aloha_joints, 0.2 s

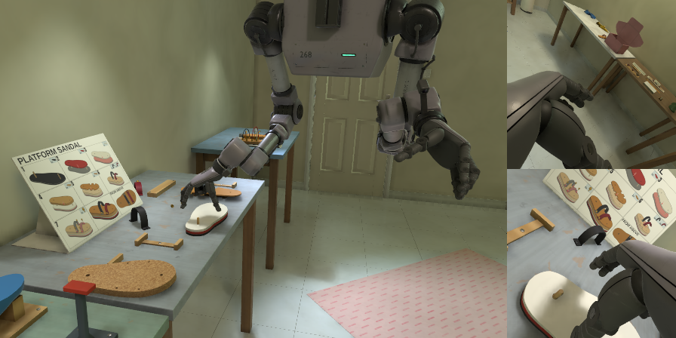R joints -40 -2 108 -45 -62 88, 177 -362 73, -2 -6 -100, 34 -94 5, 96, tips 15 -11 123, 26 106 124, 5 106 125, -12 42 60, -27 38 56. L joints -22 -7 139 -25 -58 101, 407 310 352, 84 -29 -45, -22 -95 20, 96, tips 15 12 123, 26 -105 124, 5 -106 125, -16 -106 122, -40 -102 103. Torso joints 626. Base. Camera 1167 337 526, -86 -44 -26, -46 89 3
[-0.389, -0.118, 2.427, -0.433, -1.007, 1.766, 1.00, 0.015, 0.012, 0.123, 0.026, -0.105, 0.124, 0.005, -0.106, 0.125, -0.016, -0.106, 0.122, -0.040, -0.102, 0.103, -0.702, -0.038, 1.893, -0.789, -1.086, 1.532, 1.00, 0.015, -0.011, 0.123, 0.026, 0.106, 0.124, 0.005, 0.106, 0.125, -0.012, 0.042, 0.060, -0.027, 0.038, 0.056, 0.626, 0.000, 0.000, 0.000]

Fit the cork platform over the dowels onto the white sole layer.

[-0.389, -0.119, 2.427, -0.434, -1.007, 1.764, 1.00, 0.015, 0.012, 0.123, 0.026, -0.105, 0.124, 0.005, -0.106, 0.125, -0.016, -0.106, 0.122, -0.040, -0.102, 0.103, -0.627, -0.045, 1.876, -0.797, -1.059, 1.350, 1.00, 0.015, -0.012, 0.123, 0.026, 0.106, 0.124, 0.005, 0.106, 0.126, -0.012, 0.041, 0.065, -0.027, 0.038, 0.059, 0.626, 0.000, 0.000, 0.000]
